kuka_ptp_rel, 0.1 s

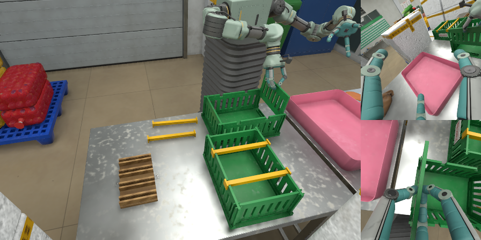R joints 102 31 -104 116 -145 97 -1, 548 -128 214, 51 -7 -86, -44 -88 -19, 2, tips 0 -13 145, 8 2 146, 0 5 141. L joints 26 58 3 122 -114 68 -113, 521 285 357, 73 -62 -29, -64 -77 2, 142, tips 0 82 147, 71 -41 147, -71 -41 147. Torso joints 385. Base. Camera 1189 -857 776, -70 27 -67, 37 93 -1

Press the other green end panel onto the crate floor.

R: PTP_REL {A1 -1.63, A2 -0.23, A3 -0.72, A4 -0.24, A5 -1.68, A6 -0.70, A7 1.04}
R: GRIP(38.4)
R: SET_index({index_x -0.1, index_y 1.0, index_z 1.0})
R: SET_middle({middle_x -0.1, middle_y -1.1, middle_z -0.1})
